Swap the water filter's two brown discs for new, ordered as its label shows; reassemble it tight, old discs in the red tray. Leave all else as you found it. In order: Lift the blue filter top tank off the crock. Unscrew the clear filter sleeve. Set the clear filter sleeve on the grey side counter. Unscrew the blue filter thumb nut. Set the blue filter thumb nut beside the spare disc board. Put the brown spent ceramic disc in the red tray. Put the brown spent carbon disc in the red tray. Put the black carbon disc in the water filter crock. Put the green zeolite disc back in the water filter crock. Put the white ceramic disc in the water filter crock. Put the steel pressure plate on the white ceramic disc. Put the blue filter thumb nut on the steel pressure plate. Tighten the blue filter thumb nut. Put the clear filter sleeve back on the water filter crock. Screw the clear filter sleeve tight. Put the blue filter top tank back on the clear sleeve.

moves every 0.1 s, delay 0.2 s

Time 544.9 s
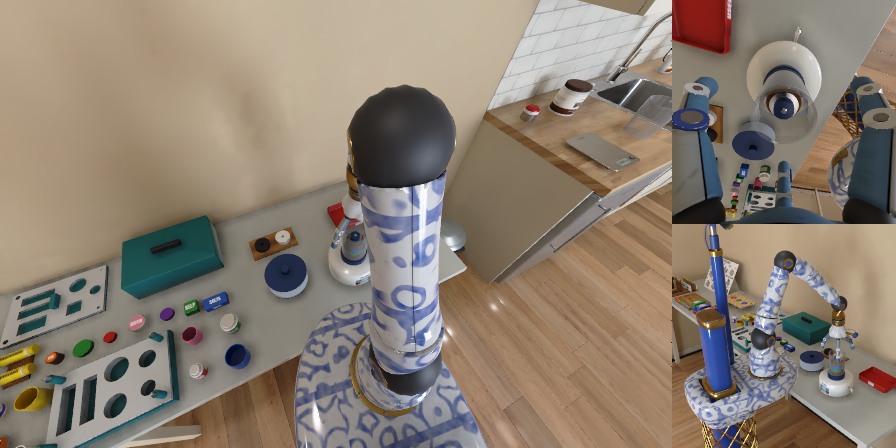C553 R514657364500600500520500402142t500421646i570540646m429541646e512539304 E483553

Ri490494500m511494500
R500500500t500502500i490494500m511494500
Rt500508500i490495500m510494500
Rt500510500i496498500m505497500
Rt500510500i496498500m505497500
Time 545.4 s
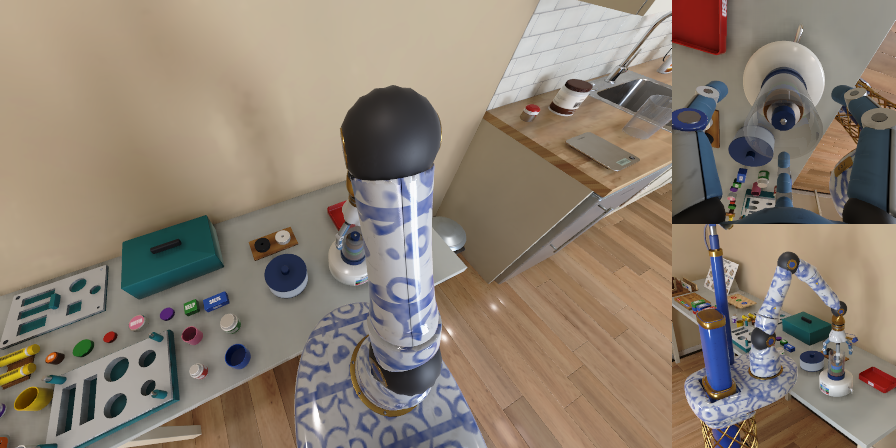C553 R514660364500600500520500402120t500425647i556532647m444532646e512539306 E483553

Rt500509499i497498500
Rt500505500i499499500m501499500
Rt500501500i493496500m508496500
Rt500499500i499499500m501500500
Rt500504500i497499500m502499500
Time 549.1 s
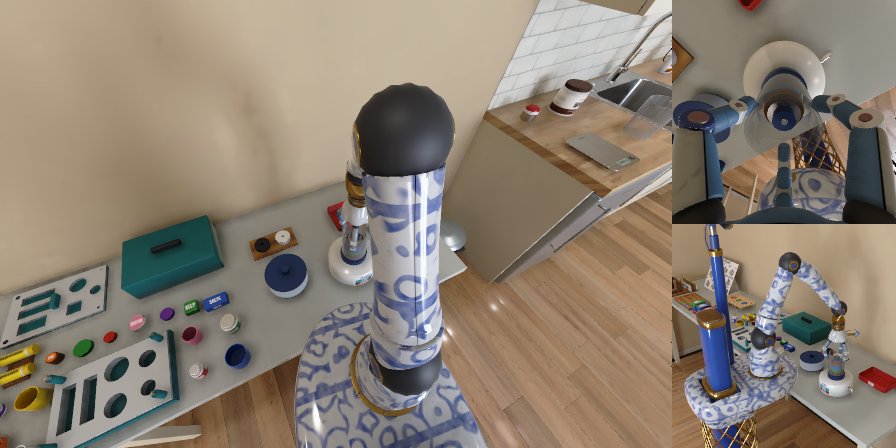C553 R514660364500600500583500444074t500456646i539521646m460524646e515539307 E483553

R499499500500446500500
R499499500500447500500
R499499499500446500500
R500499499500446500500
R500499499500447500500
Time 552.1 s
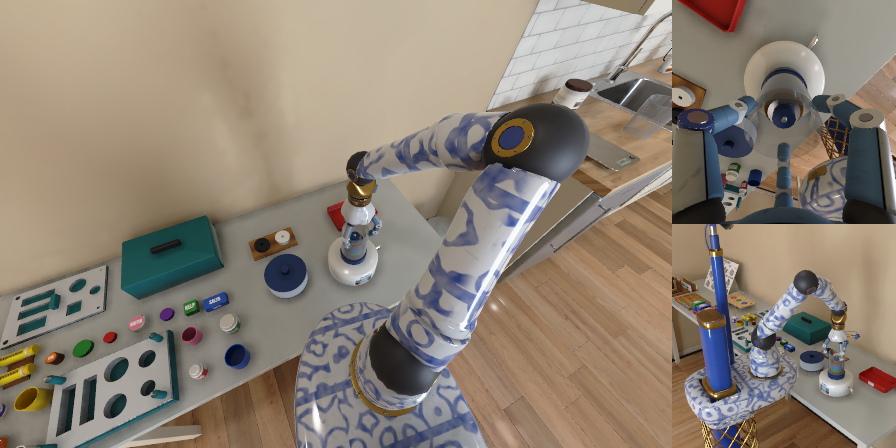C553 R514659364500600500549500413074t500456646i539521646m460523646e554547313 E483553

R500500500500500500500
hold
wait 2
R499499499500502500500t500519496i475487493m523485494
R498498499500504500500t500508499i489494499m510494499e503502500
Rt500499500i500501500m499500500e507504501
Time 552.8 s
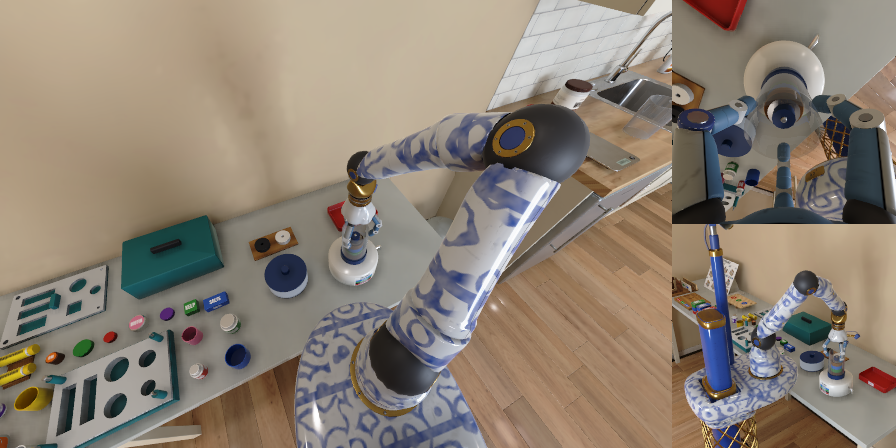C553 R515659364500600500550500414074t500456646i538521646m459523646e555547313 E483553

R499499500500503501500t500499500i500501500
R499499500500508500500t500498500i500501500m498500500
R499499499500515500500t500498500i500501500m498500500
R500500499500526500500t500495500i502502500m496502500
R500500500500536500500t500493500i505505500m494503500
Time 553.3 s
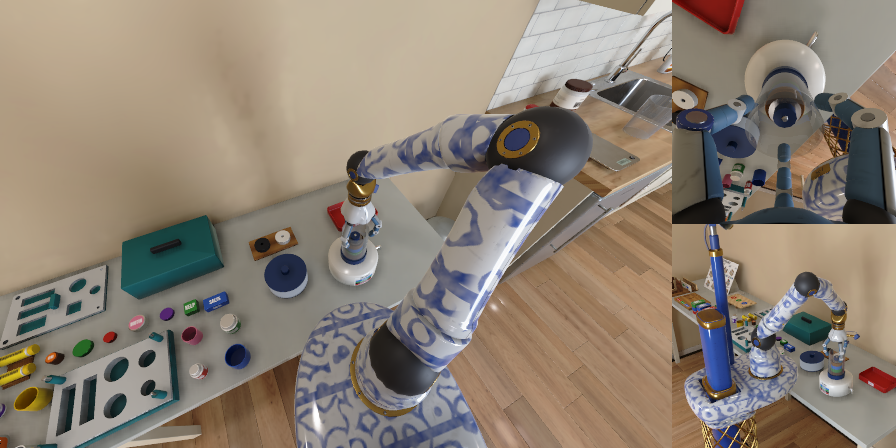C553 R514659364500600500543500410079t500454646i542523647m458524646e556548313 E483553

R500500500500545500500i506505499m496502500
R500500500500550500500i504503500
R501499500499552500500i501501500
R500499500499553500500
R500500500500553500500
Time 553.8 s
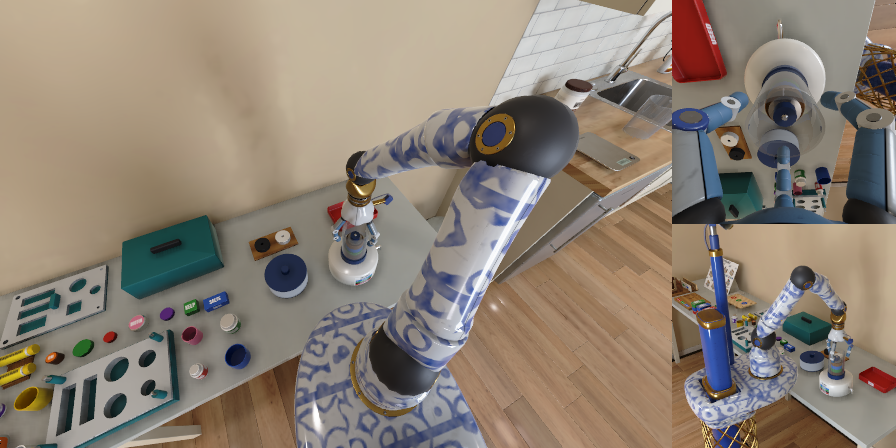C553 R514659364500600501474501404092t500447646i547527646m453526646e548544311 E483553

R500500500500553500500
R500499500500553500500
R500500500500553500500
R500500500500553500500m500501500
R501500500500553500500
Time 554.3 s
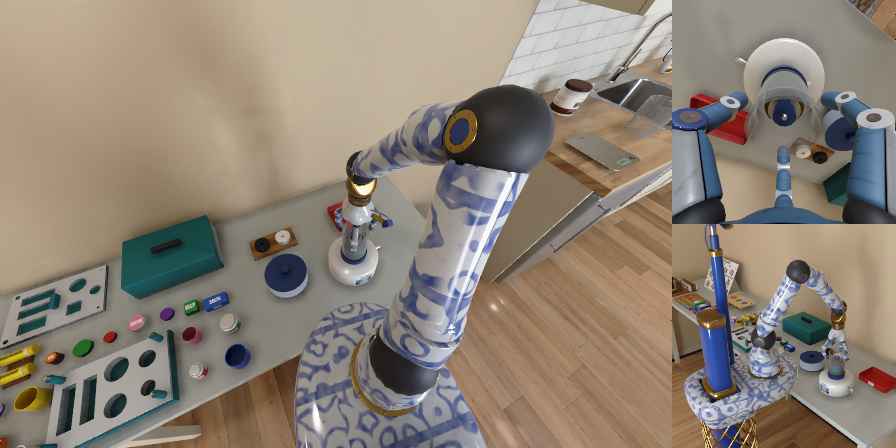C553 R514659364500600500404500470092t500447646i547527647m453526646e539541309 E483553

R501499500500553500500
R500500499499553500500
R500500500499553501500
R500500500500553500500
R500499500500553500500
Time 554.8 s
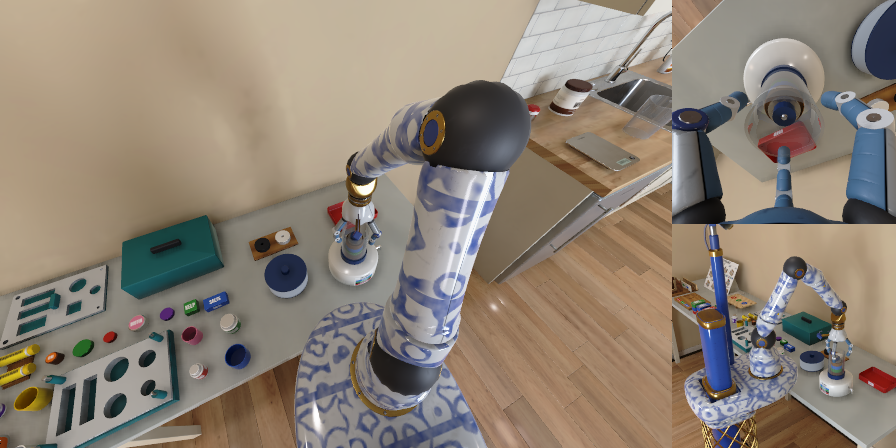C553 R514659363500600500431500572092t500447646i547527647m453527646e531539308 E483553

R500500500500549500500
R500500500500531500500
hold
hold
hold
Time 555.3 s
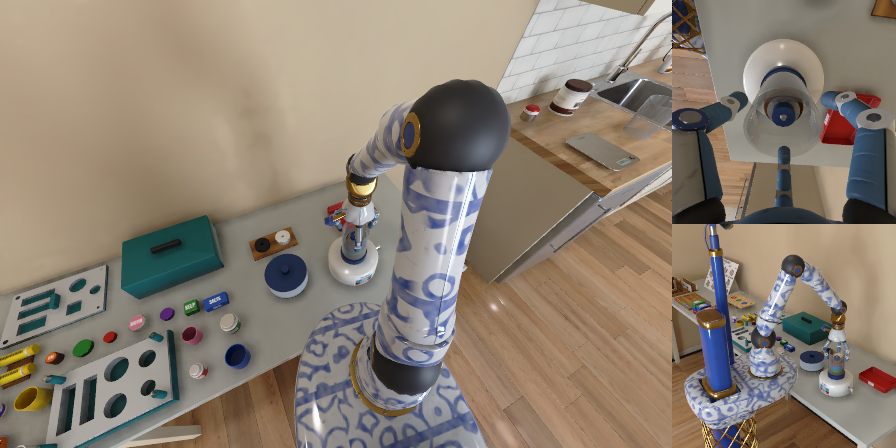C553 R514659363500600500500500600092t500447646i547527647m453527646e527539307 E483553

hold
R500500500500500500500
hold
R500500499
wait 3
R500500500500498500500t500505500i496497500m504497500
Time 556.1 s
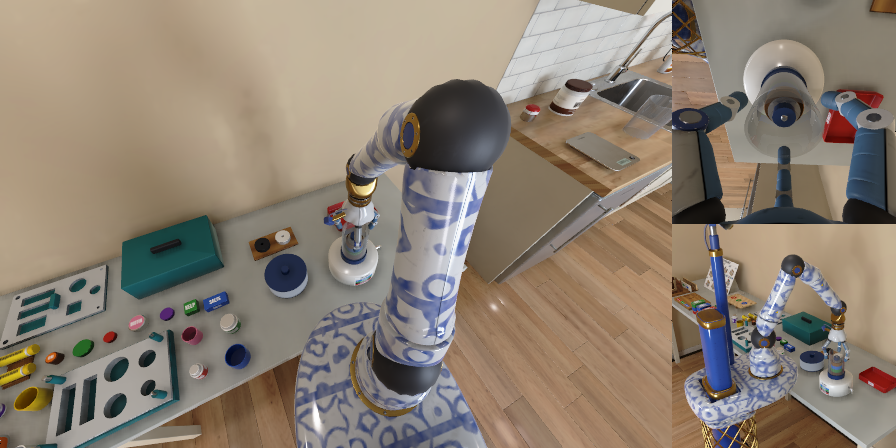C553 R514659363500600500501500600092t500447646i547527647m453527646e527539307 E483553

R500500500500497500500
R501500500500498500500t500505500i496497500m504497500
R501499500500499500500t500505500i496498500m505498500
Rt500505500i496498500m505498500
R500500500500498500500t500505500i496498500m504498500
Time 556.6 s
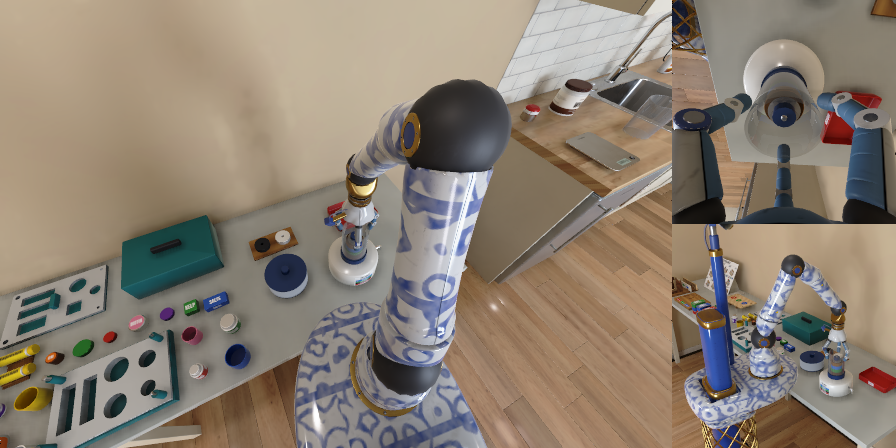C553 R514659363500600500498500600083t500452646i543525647m457524646e527539307 E483553

R500500500500492500500t500499500i499500500m500499500
R500500500500483500500t500507499i491494499m510494499
R500500500500472500500t500515497i481488496m520489496
R500500500500463500500t500522495i474483492m527486492
R500499500500455500500m527487492e511501502
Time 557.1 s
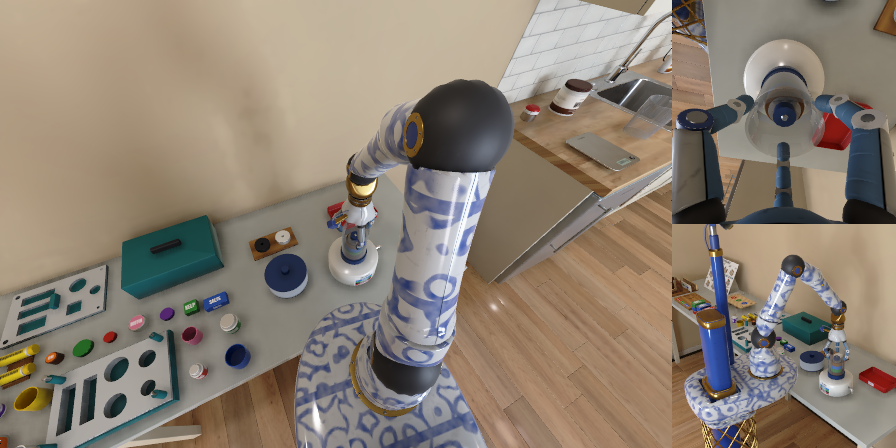C553 R514659363500600500473500596075t500455646i540524647m460522647e528539307 E483553

R500499500500450500500
R500499500500447500500
R500499500500447500500
R500499500500447500500
R500499499501446500500
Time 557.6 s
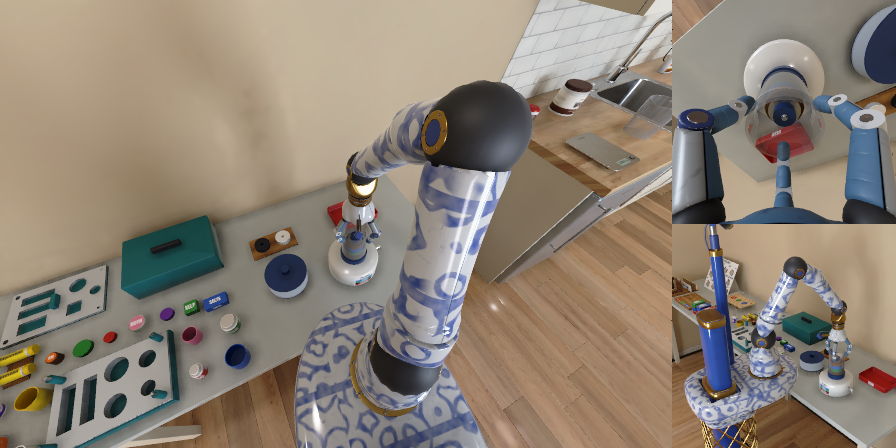C553 R514659363500600500411500545074t500456646i539523646m461522646e533539308 E483553

R500499499501446500500
R500499499500447500500
R500499499500447500500e517505503
R500499499500447500500
R500499499500446500500i476483493m527488492
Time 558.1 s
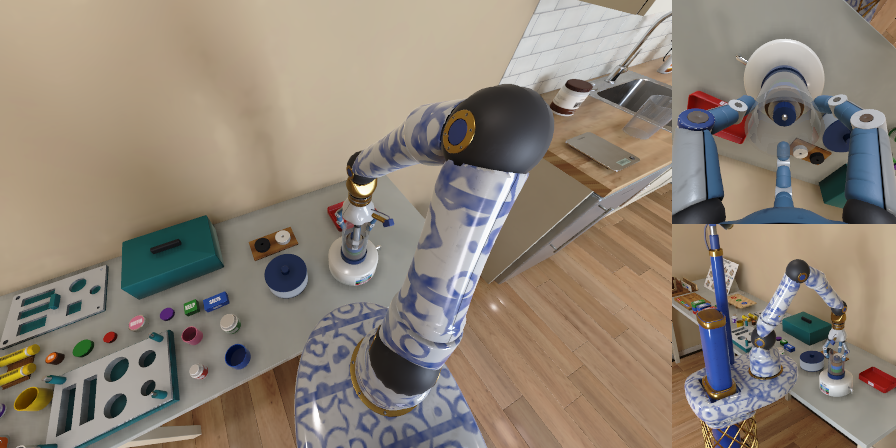C553 R514659363500600500419500441074t500456646i539523646m461522646e541541309 E483553

R500499499501446500500
R500499499501447500500
R501498499500447500500
R501498500500447500500
R500498500500450500500e529515506
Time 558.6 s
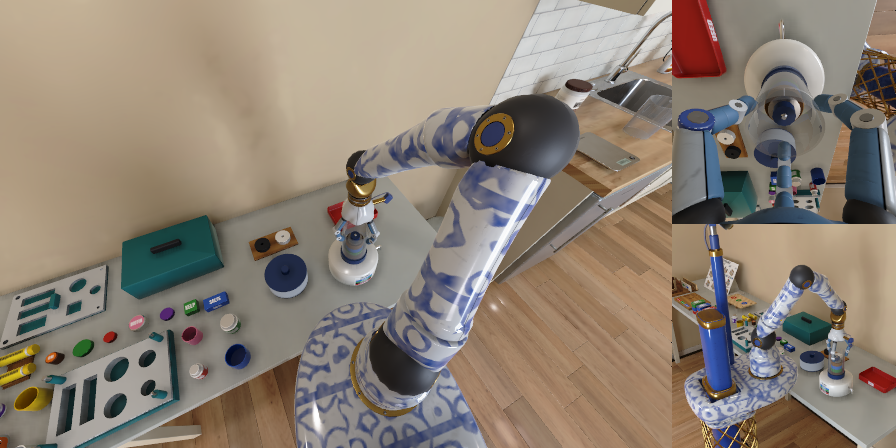C553 R514658363500600500497500400074t500456646i540522647m462523646e548544311 E483553

R500498500500469500500
Ri474484492m524486493
R499499499500499500500
hold
R500498500e504502500
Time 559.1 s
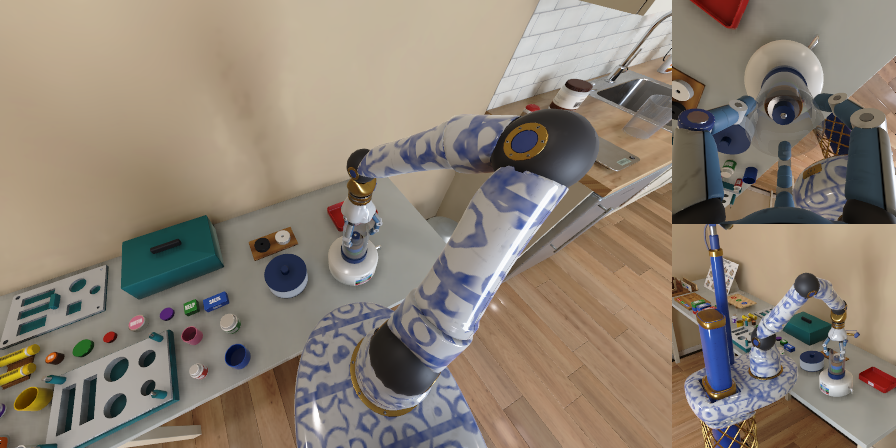C553 R514658363500600500552500415074t500456646i541522647m462523646e558549313 E483553

R500489500500503500500e507501496
R500477500500506500500e508497489
R501462500500510500500e504491481
R500452500500513500500i473485492e504491479
R500448500500514500500e501490478
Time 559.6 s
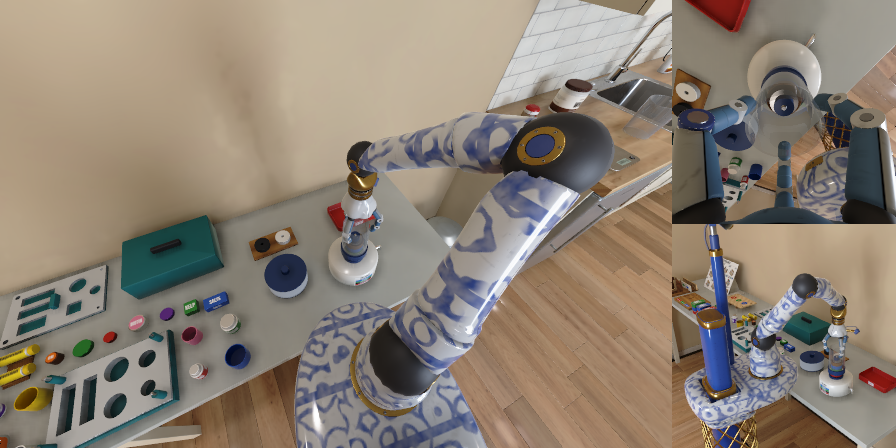C553 R514650363500600500547500412074t500456646i541522647m462523646e560548310 E483553

R502448500499516500500e494487477
R509452500499524500500e487485474
R517460501499533500500e484485473
R529475501499542500500e483486475
R537489501499548500500
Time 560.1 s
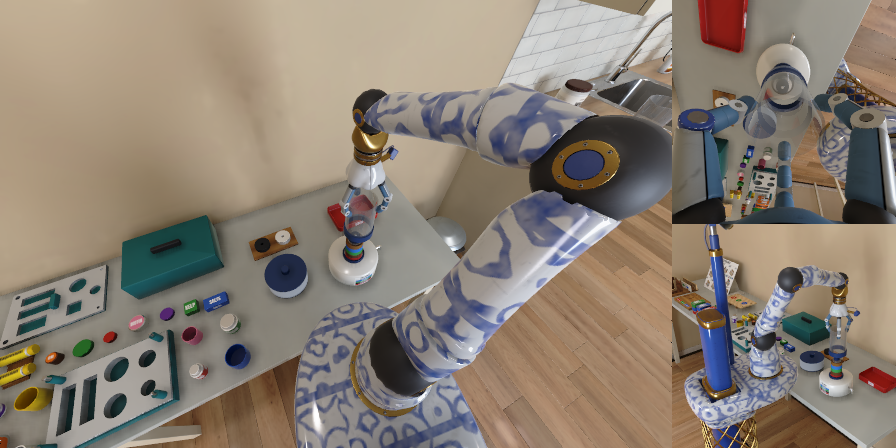C553 R517624363500600501512501401074t500456646i540523647m462522646e559541297 E483553

R541501501500551500500e479489483
R540510500500551500500e479492490
R537518500500550500500
R535523501500550499500
R531527501499550499500
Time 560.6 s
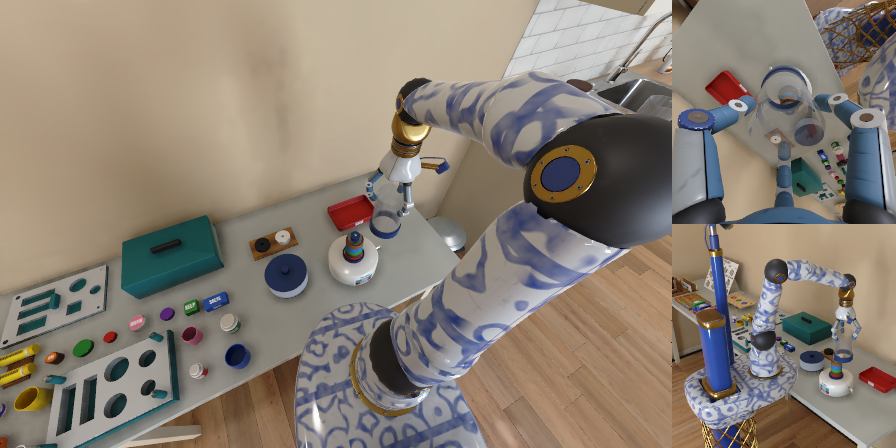C553 R537622363499600500429500430074t500456646i540523647m462522646e549535286 E483553

R527530500500550500500
R524533500500550500500m524485493
R520535500500550499500
R517537500500551499500
R514538500500551500500e512509518
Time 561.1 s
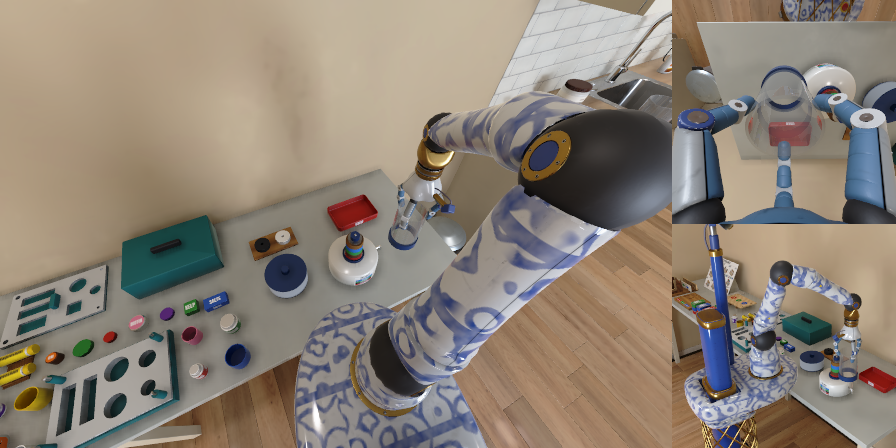C553 R553641364499600500404499527074t500456646i540523647m462522646e552538293 E483553

R511538500500550500500e511511520
R509540500500551500500
R506541500500550500500
R504540500500546500500
R502537500500532500500
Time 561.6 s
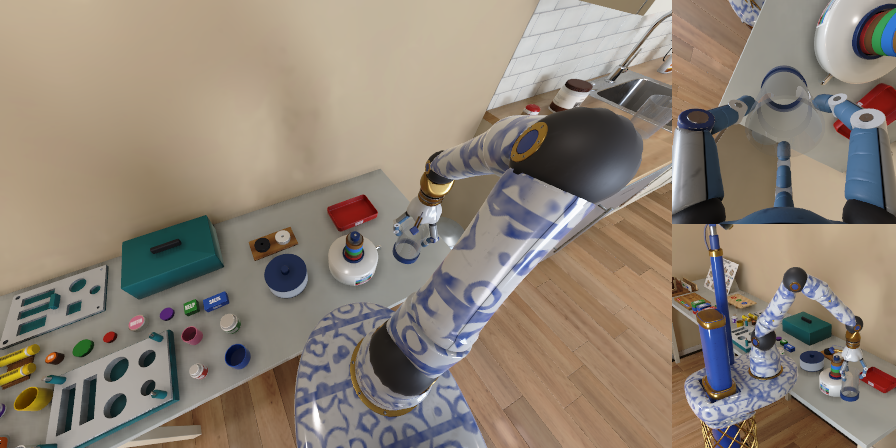C553 R560664364499600500466500594074t500456646i540523647m462522646e557544305 E483553

R500532499500516499500
R500522499500506499500
R499512500
R499505500
hold
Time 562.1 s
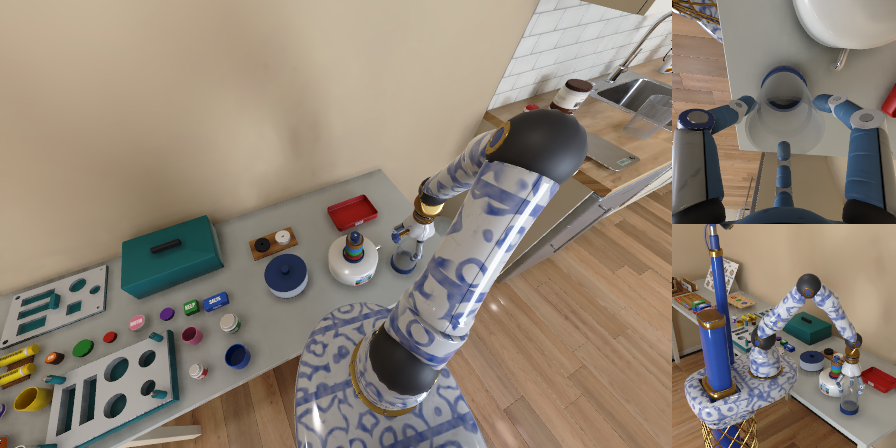C553 R560678364500600500498500600074t500456646i540523647m462522646e558550315 E483553

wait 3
Rt500510498i487492497m513493497
R500500500t500499500i500500501m501500500
Ri501500500m499500500
Rt500499500i501501500m499501500
Rt500499500i501501500m499501500
Rt500498500i502501500m498501500
R500498500t500491500i507504500m492504500
R500495500t500489500i509505500m490506500
R500486500i506504500m492505500
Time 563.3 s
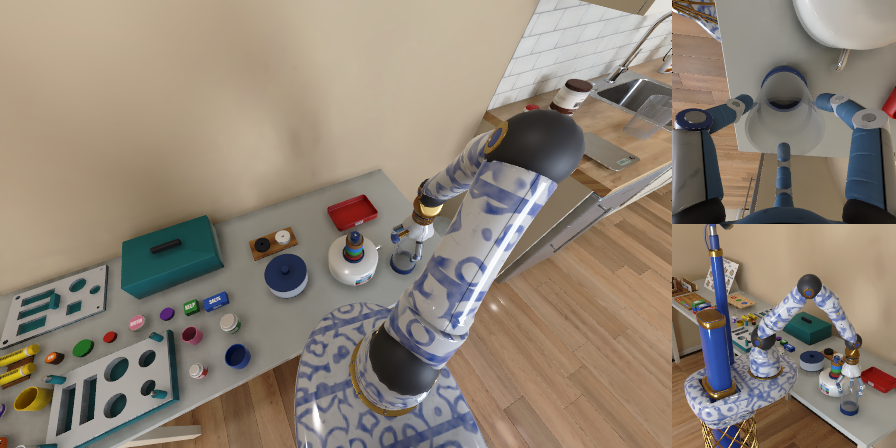C553 R560679364500600500498500600080t500453646i542524647m459523646e558550316 E483553

R500476499500502500500
R498464500500511500500
R493457500500523500500e482480475
R486459500500537500500
R480466499500547501500
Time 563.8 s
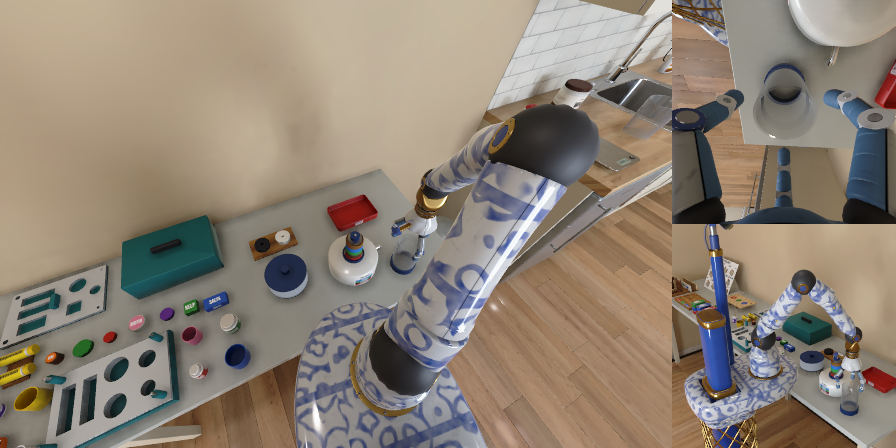C553 R560669363500600500505500600100t500442646i550529647m450529646e554545309 E483553

R474473500500551501500
R470477500499552501500
R468480500499552501500
R466483500500552500500
R464487499500553500500
